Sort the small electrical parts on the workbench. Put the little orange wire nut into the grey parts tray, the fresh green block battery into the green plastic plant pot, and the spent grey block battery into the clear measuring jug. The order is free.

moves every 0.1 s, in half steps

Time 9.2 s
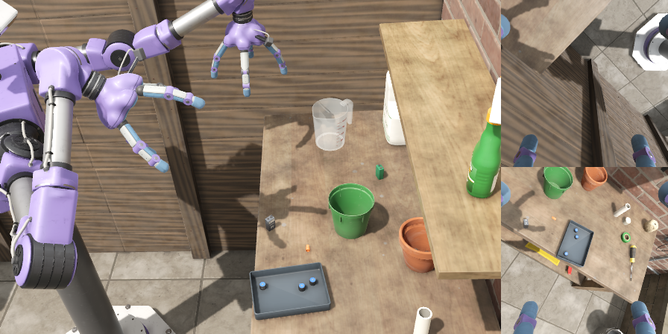C542 R445694500575566499487513402195t500390679i609500679m500609679r391500679 L483740629500600500496500400195t500610679i610500679m500390679r390500679

hold
R508506506501498502500 L502492501499500496500
R523516517503496503500 L507480504499500490500
R541528530505492505500 L511464510502500483500
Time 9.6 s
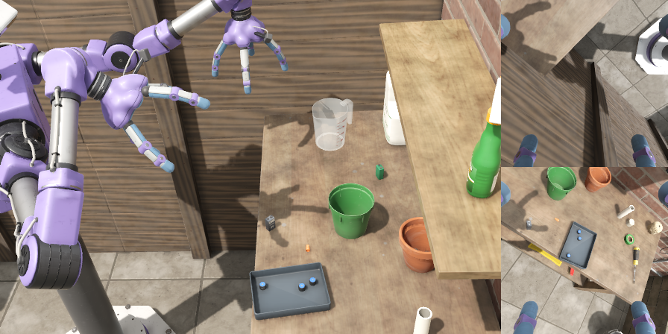C542 R448696503574567501489514402195t500390679i609500679m500609679r391500679 L484737630505600500496500400195t500610679i610500679m500390679r390500679

R555538541508488506500 L512450515503500479500
R563542549510484508500 L510436520501500475500
R568546552512484507500 L504428524501500475500
R572548553514484507500 L500418525502500477500
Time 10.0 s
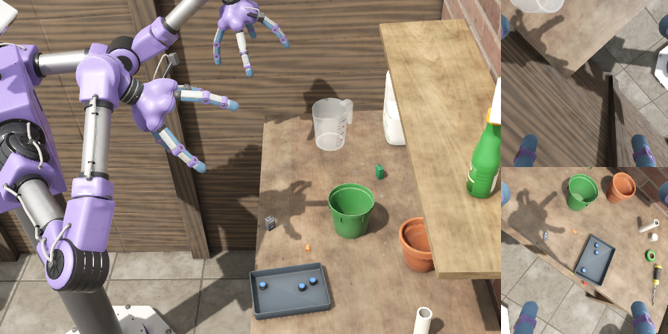C542 R462706513569571514499521402195t500390679i609500679m500609679r391500679 L486723634523597501496502400195t500610679i610500679m500390679r390500679

R575550554514484505500 L499408525501500481500
R575552556516482504500 L497400526501500487500
R576556558515482502500 L494398524500500494500
R575556556517484502500 L491404519
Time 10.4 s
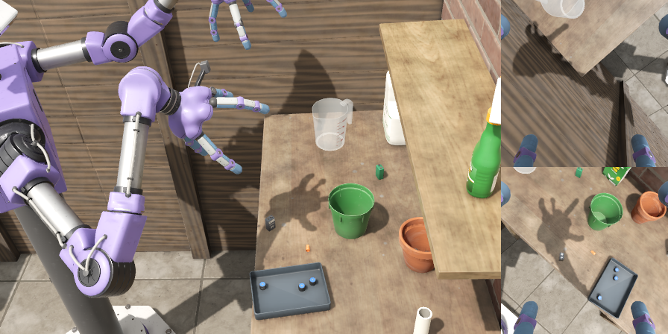C542 R477717525564571530510531406195t500390679i609500679m500609679r391500679 L486702639531595501496503400195t500610679i610500679m500390679r390500679

R576556558516484500500 L488422516499500504500
R576558558516484500500 L487444512500500506500
R576558558518484497500 L488462507499500504500
R576558558518486497500 L491476505501500504500
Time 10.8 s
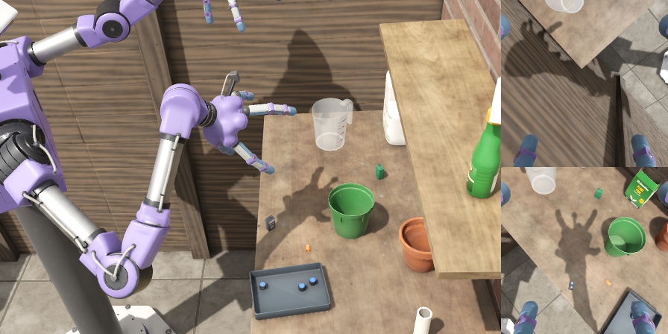C542 R493729537559566546521543412195t500390679i609500679m500609679r391500679 L483691641527596501496502400195t500610679i610500679m500390679r390500679

R574558559517488495500 L494488502
R574556561517490495500 L498496501
R572558561517490495500 L498500501498500501500
R572558561517492493500
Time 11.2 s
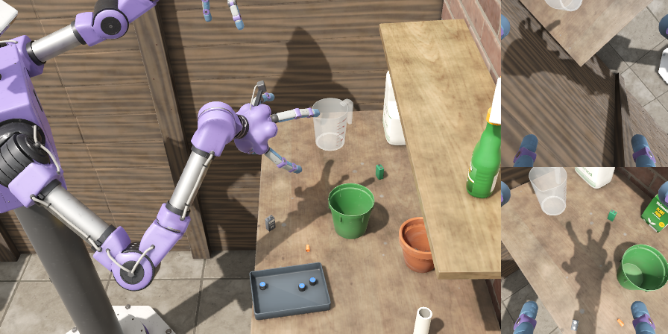C542 R509741550556558558529552420195t500390679i609500679m500609679r391500679 L482690642526597501496502400195t500610679i610500679m500390679r390500679

R570558562514494492500
R571556564514496492500
R571556566512496493500
R569556564512498491500
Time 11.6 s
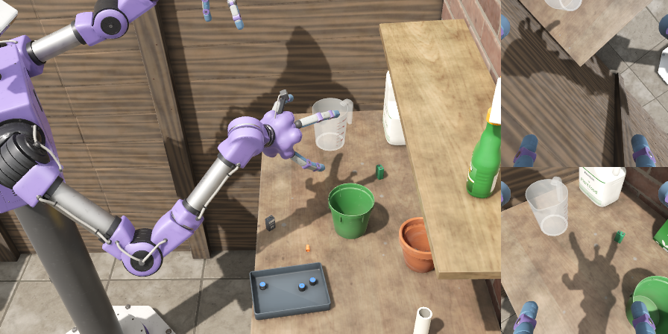C542 R522752562556551565533558426195t500390679i609500679m500609679r391500679 L482690642526597501496502400195t500610679i610500679m500390679r390500679

R570554566510500489500
R568554567510504489500
R568554569508506490500
R566552569508508490500
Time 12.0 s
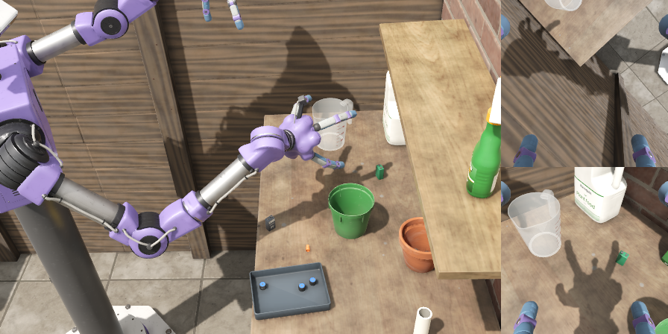C542 R538765578561542568537560429195t500390679i609500679m500609679r391500679 L482690642526597501496502400195t500610679i610500679m500390679r390500679

R565552574505508488500
R560550571503510489500
R556546564502510491500
R549540553502508493500
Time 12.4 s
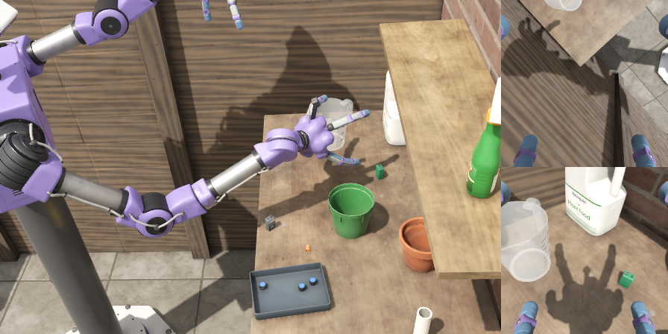C542 R551775592567537565537560429195t500390679i609500679m500609679r391500679 L482690642526597501496502400195t500610679i610500679m500390679r390500679

R541530537500504494500
R531522523
R522512511499502498500
R512506505
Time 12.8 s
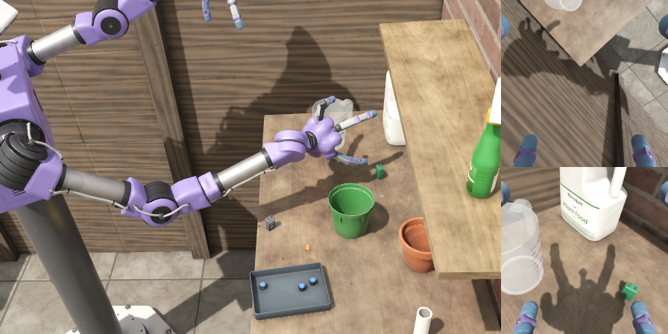C542 R557780596568535564537559428195t500390679i609500679m500609679r391500679 L482690642526597501496502400195t500610679i610500679m500390679r390500679

hold
hold
hold
R521508509501498498500
R540514518503496495500
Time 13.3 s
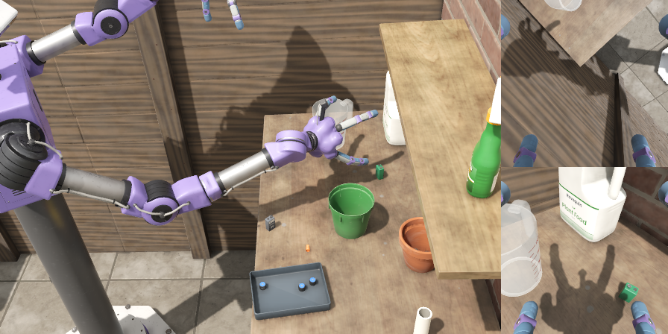C542 R558780597568534565538559429195t500390679i609500679m500609679r391500679 L482690642526597501496502400195t500610679i610500679m500390679r390500679

R547522521502494493500 L502500499
R540526516502496493500
R530528511503498495500 L500498500
R520528507
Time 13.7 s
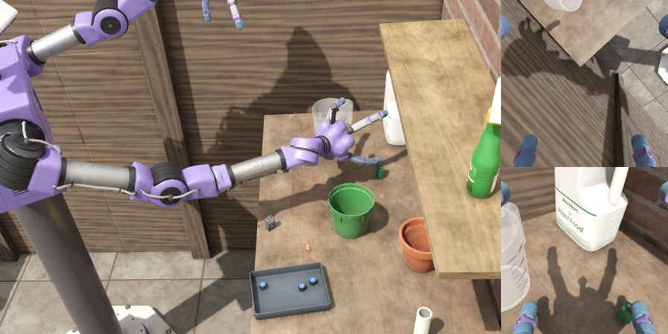C542 R567785600567530568543559431195t500390679i609500679m500609679r391500679 L482690641526597501496502400195t500610679i610500679m500390679r390500679

R511524501
R504522499
R498516499
R491508498
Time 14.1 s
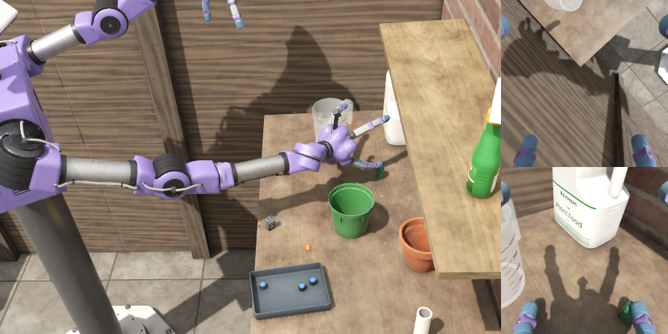C542 R568790601568530568543559431195t500390679i609500679m500609679r391500679 L482690642526597501496502400195t500610679i610500679m500390679r390500679

R486502495
R484502494
R482502494
R482502496
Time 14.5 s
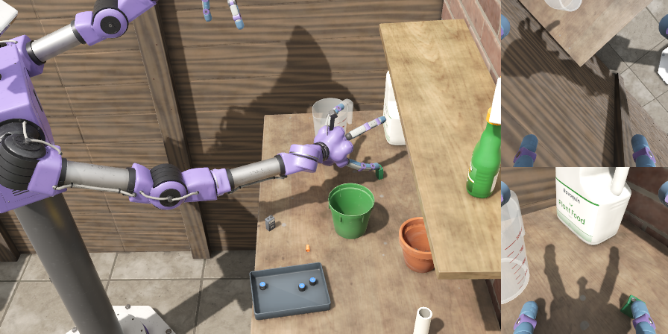C542 R565790600568530567543559431195t500390679i609500679m501609679r391500679 L482690642526597501496502400195t500610679i610500679m500390679r390500679

R478496494
R469484492
R462468490
R460454490
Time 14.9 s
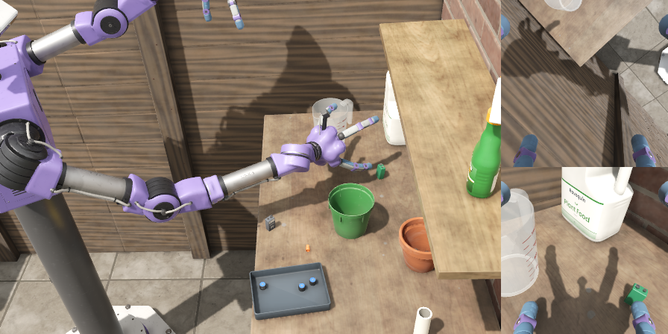C542 R558787598568530567542559431195t500390679i609500679m500609679r391500679 L482690642526597501496502400195t500610679i610500679m500390679r390500679

R464452489
R471458491
R482472496
R492488500
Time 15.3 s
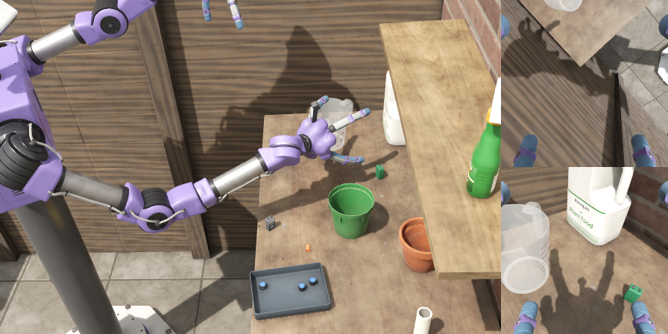C542 R552778596568530567542559431195t500390679i609500679m500609679r391500679 L482690642526597501496502400195t500610679i610500679m500390679r390500679

R498496501
hold
hold
R511504501500496500500
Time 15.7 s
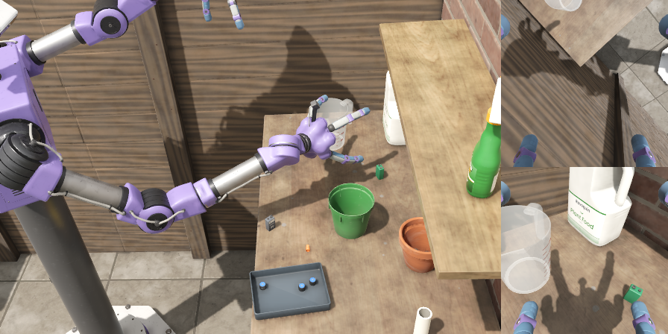C542 R552778596567530568543559431195t500390679i609500679m500609679r391500679 L482690642526597501496502400195t500610679i610500679m500390679r390500679

R524510504501494498500
R538518504503492495500
R543526507504490493500
R545528505504488493500
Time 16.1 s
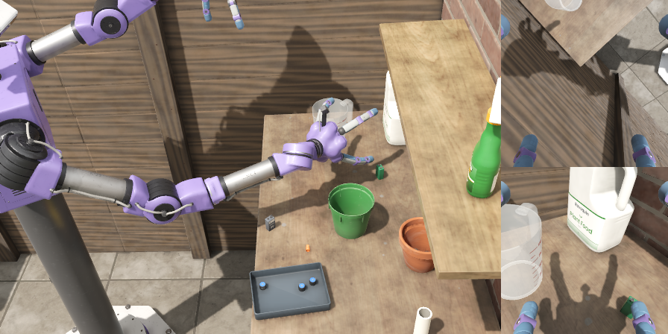C542 R560782598564526573550559436195t500390679i609500679m500609679r391500679 L482690642526597501496502400195t500610679i610500679m500390679r390500679

R538532504503490495500
R532530502501494496500
R519526503
R511520501500500500500
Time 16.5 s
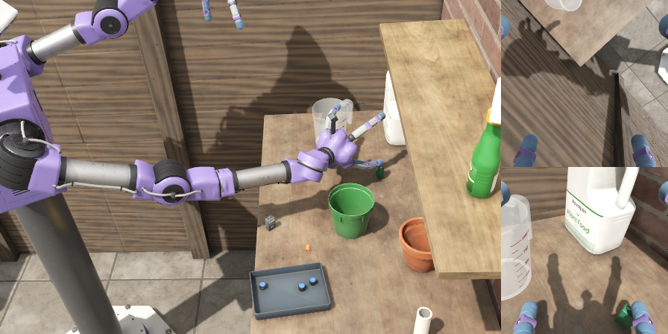C542 R565787598561523576554558439195t500390679i609500679m500609679r391500679 L482690642526597501496502400195t500610679i610500679m500390679r390500679

R503520503
R501520502
R500512500
hold
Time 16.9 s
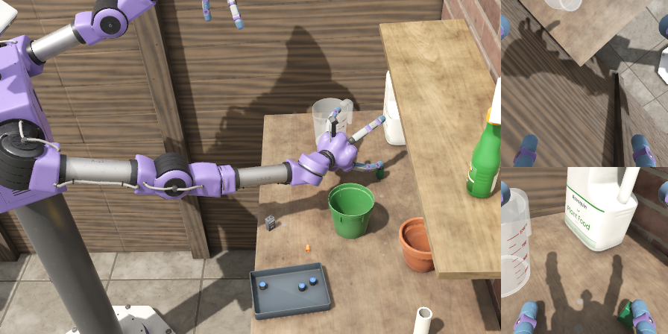C542 R566790599561523576554558439195t500390679i609500679m502607680r391500679 L482690642526597501496502400195t500610679i610500679m500390679r390500679

hold
R500504500m497503499
Rm497504499
Rm496504498
Rm496505498
Rm495505498
Rm495506498
hold
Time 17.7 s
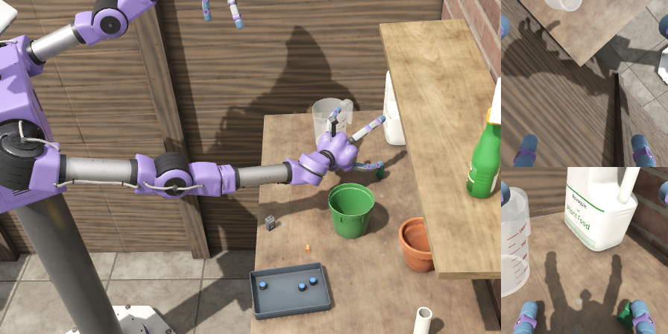C542 R566790599561523576554557438195t500390679i609500679m501608679r391500679 L482690642526597501496502400195t500610679i610500679m500390679r390500679

Rm495506498
hold
Rm494506497
Rm494506497
Rm494507497
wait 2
R495504497
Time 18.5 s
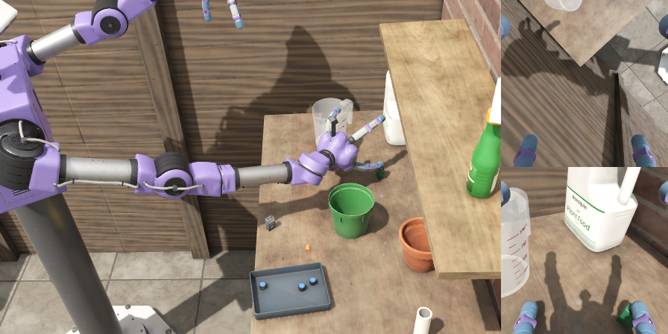C542 R566790599561523576555557439195t500390679i609500679m500609679r391500679 L482690642526597501496502400195t500610679i610500679m500390679r390500679

R490504494m495507497
R486506493
R484506494m495507497
R482508494
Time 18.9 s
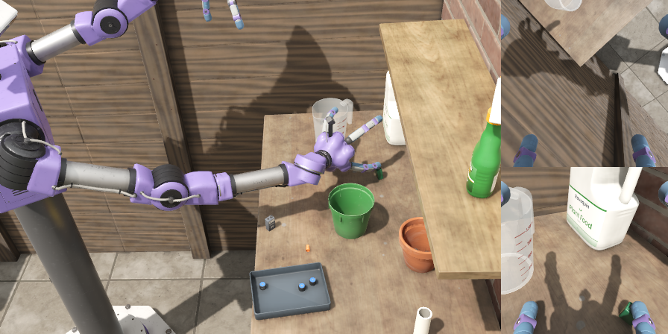C542 R563790598561523576554557438195t500390679i609500679m500609679r391500679 L482690642526597501496502400195t500610679i610500679m500390679r390500679

R480508493
R480508493
R480506493m496505498
R478498494
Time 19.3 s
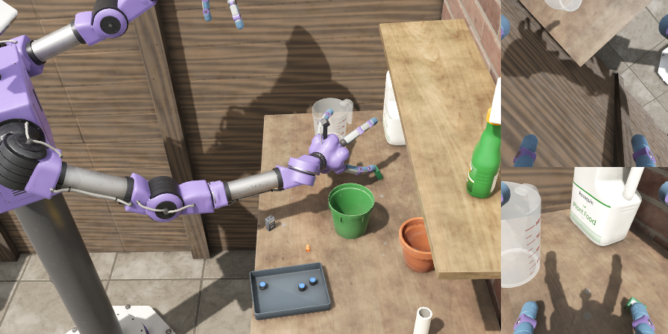C542 R559790597561523575554557438195t500390679i609500679m497612678r391500679 L482690642526597501496502400195t500610679i610500679m500390679r390500679

R475486492m498505498
R469466492m500503499
R466450490m503497501
R468448490m504495502
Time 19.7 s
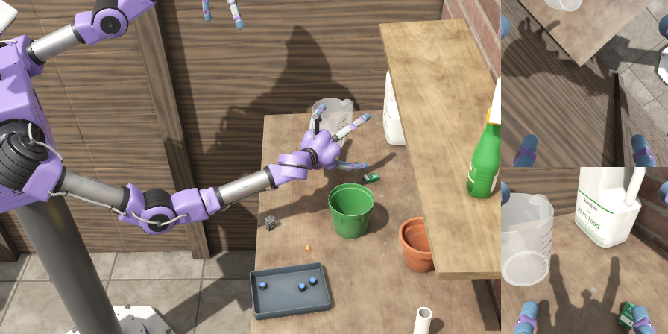C542 R552783595561524575553558438195t500390679i609500679m497614677r391500679 L482690642526597501496502400195t500610679i610500679m500390679r390500679

R477458492m503495502
R487478497
R496492499
hold
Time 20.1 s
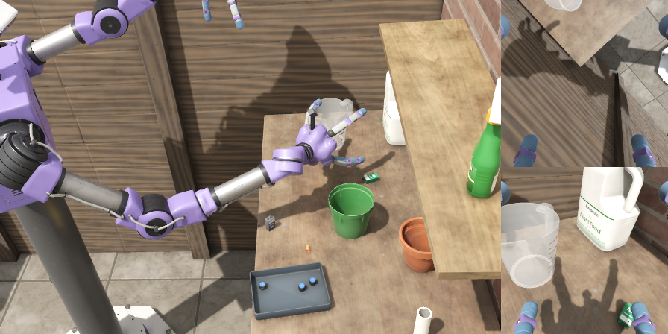C542 R550779594561524575553558439195t500390679i609500679m499610679r391500679 L482690642526597501496502400195t500610679i610500679m500390679r390500679

hold
R502502499510504506500t500507500i493500500m501492500r507500500
R505502497524510512500t500512500i488500500m501487500r512500500
R510498489539516521500t500511500i489500500m500488500r511500500
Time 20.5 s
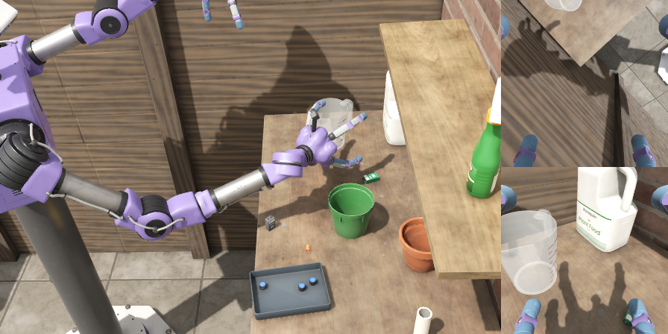C542 R550779594563520575549565442185t500397679i602500679m500602679r398500679 L482690642526597501496502400195t500610679i610500679m500390679r390500679

R516490481548520526500t500508500i489500500m500489500r511500500
R519484476560524531500t500506500i489500500m500489500r511500500
R519484476570528537500t500505500i489500500m500489500r511500500
R512490484577526539500t500506500i489500500m500489500r511500500
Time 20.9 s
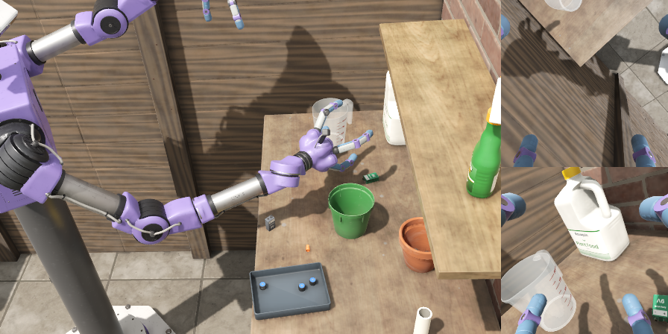C542 R555775588574502568518596477159t500408679i587500679m500587679r413500679 L482690642526597501496502400195t500610679i610500679m500390679r390500679

R507496494579526539500t500507500i489500500m500489500r511500500
R501504498574524538500t500508500i489500500m500488500r511500500
R499502502570522535500t500509500i489500500m500488500r511500500
R497504503567520532500t500509500i489500500m500488500r511500500
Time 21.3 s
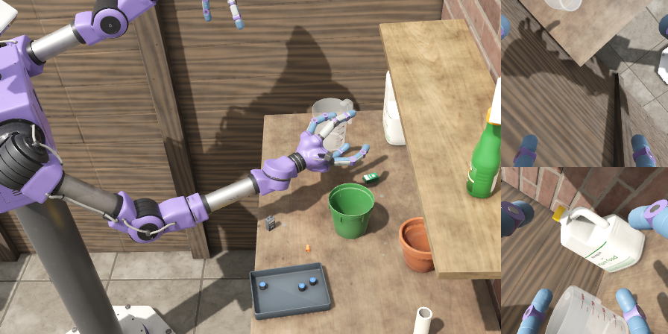C542 R556775587585491553492595529135t500418679i574500679m500573679r426500679 L482690642526597501496502400195t500610679i610500679m500390679r390500679

R497506503562518529500t500509500i488500500m500488500r512500500
R498504501547514522500t500509500i488500500m500488500r512500500
R498500501533512516500t500509500i488500500m500488500r512500500
R498500501528510513500t500511500i488500500m500488500r512500500
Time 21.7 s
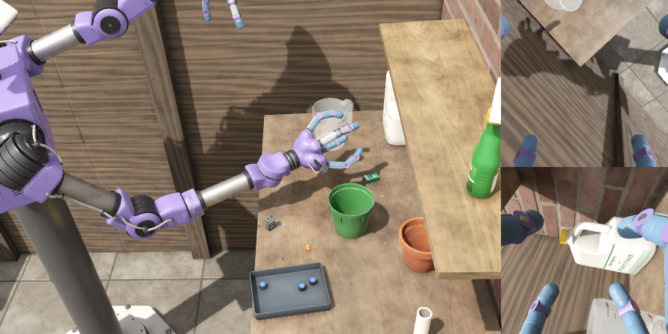C542 R556776587591489541482578560109t500430679i559500679m500558679r441500679 L482690642526597501496502400195t500610679i610500679m500390679r390500679

R498500501528508513500t500512500i487500500m500488500r513500500
R500502500535510515500t500512500i487500500m500487500r513500500
R500504500549514522500t500513500i487500500m500488500r513500500
R500502500559518528500t500513500i494500500m500494500r506500500
